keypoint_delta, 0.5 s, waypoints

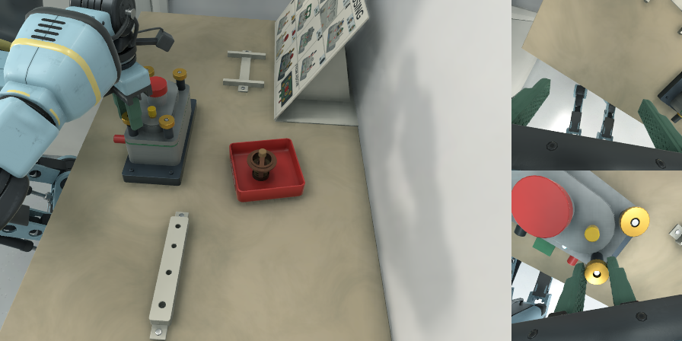R -200 533 594, 1 100 1, 69 0 -72, 27. L -215 428 1013, 0 100 0, 33 0 -94, 110. Base. Camera 661, 4 75 66, 100 -5 0

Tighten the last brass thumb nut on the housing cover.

R499500499540500483459501514 L500500499 B500500500
